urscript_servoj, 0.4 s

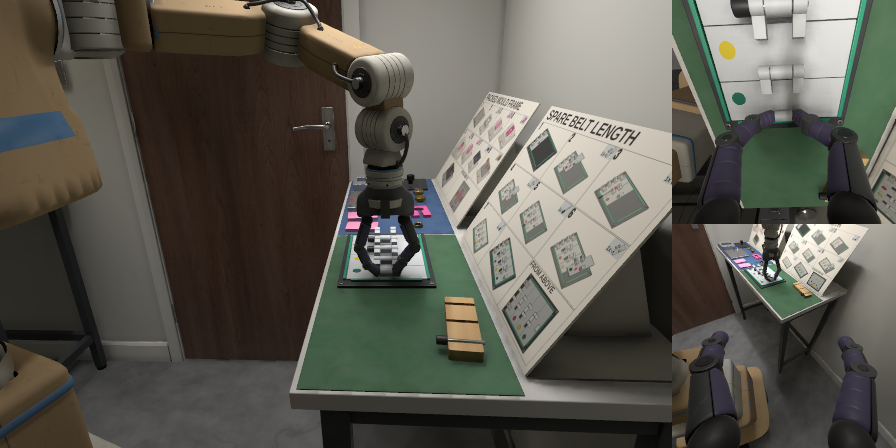R joints 33 59 -31 145 -50 -6 168, 313 -100 242, 27 85 -46, 96 -29 4, 126, tips 0 -74 146, 0 74 147. L joints 88 52 -112 77 -65 3 -45, 415 449 25, 1 0 -100, 95 32 0, 16, tips 0 16 145, 0 -16 146. Torso joints 571. Camera 623 -168 347, -41 84 -34, 91 42 -6
servoj([0.5752, 1.0330, -0.5486, 2.5235, -0.8753, -0.1097, 2.9354]) # right
rq_move(0) # right
set_thumb([0.000, -0.074, 0.146]) # right
set_index([0.000, 0.074, 0.147]) # right
servoj([1.5385, 0.9128, -1.9597, 1.3484, -1.1374, 0.0598, -0.7886]) # left
rq_move(223) # left
set_thumb([0.000, 0.016, 0.145]) # left
set_index([0.000, -0.016, 0.146]) # left
set_torso([0.571])

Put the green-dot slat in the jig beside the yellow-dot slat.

servoj([1.5440, 0.9128, -1.9584, 1.3485, -1.1434, 0.0625, -0.7885]) # left
rq_move(214) # left
set_thumb([0.000, 0.018, 0.145]) # left
set_index([0.000, -0.018, 0.146]) # left
